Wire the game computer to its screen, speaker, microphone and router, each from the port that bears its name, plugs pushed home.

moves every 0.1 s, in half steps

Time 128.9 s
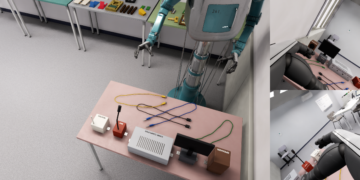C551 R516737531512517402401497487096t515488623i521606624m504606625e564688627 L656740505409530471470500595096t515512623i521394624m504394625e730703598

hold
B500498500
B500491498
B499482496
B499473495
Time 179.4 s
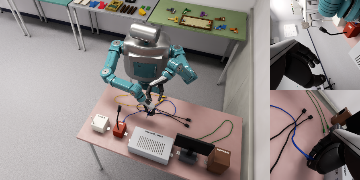C551 R522793443497600494589500455008t515537623i521559625m504561625e448757500 L527724419496565424600500494030t515476624i521431626m504431625e591742481

R486496538502464500500
R484500537500464500500
R487504534500464500500e483506504
R489504526502466500500e491504502
R493504519502470500500e500504500
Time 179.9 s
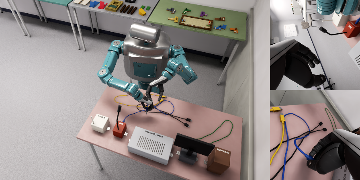C551 R519794452499600494599500485008t515537623i521559625m504561625e443759501 L528724419496565424600500494030t515476624i521431626m504431625e591742481

R495506511500476500500
R499504506
R500502502502496500500i500492498m500497499
hold
hold
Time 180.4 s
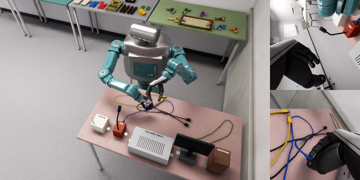C551 R519794453499600494600500494008t516537623i521559625m504561625e443760501 L527724419496565424600500494030t515476624i521431626m504431625e591742481

hold
B500501500
B501506498
Rt501511497i499491497m501496499 B504514494
B506523489
B508533485
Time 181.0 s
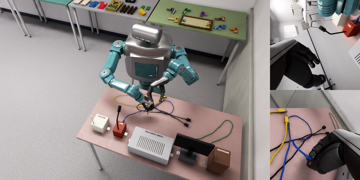C551 R521794451499600494600500492008t515537624i521559625m504560625e447760500 L530724417494565424600500492030t515476624i521431626m504431625e595742478

B511541481
B513548478
B515554475
B516559473
B517562471
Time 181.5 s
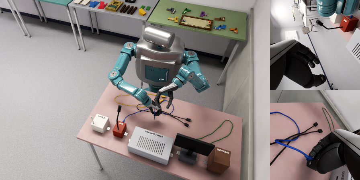C551 R535794440499600494599500483008t515537624i521559625m505560625e465760495 L540724406488565425599500484030t515476624i521431626m504431625e610742460

B517564471
B518564471
B517563471
B516560472
B515556474
